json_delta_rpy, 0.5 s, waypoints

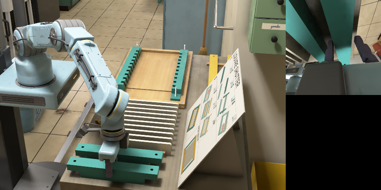R 515 -528 40, 0 0 -100, -1 -100 0, 49. Base. Camera 752 -1459 773, -14 87 -47, 99 16 0

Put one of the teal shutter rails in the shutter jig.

{"arm": {"position": {"x": 0.5, "y": -2.6, "z": -3.3}, "rotation": {"roll": -0.1, "pitch": -0.1, "yaw": 0.0}, "grip": 0.12}, "base": {"forward": 0.0, "left": 0.1, "turn_left": 0.0}}
